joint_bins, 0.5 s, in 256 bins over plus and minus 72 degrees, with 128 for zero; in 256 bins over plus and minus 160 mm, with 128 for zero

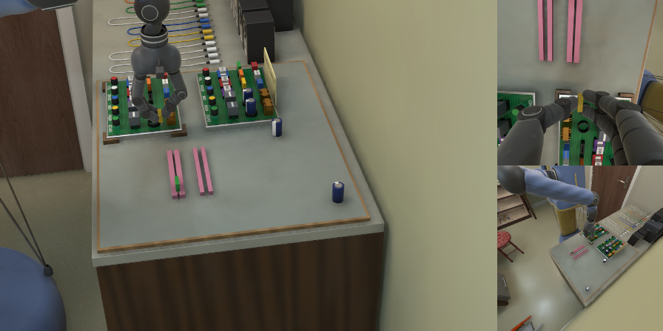R joints 113 28 -116 118 -68 12 -11, 648 -88 86, -3 -1 -100, -99 -15 3, 4, tips 0 -14 176, 15 13 178, -15 13 177. Torso joints 607. Base. Camera 878 -1714 1112, -1 81 -59, 100 0 -3

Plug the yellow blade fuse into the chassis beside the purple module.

124 108 135 124 129 131 145 0 128 128 128 128 128 128 128 128 128 128 128 128 128
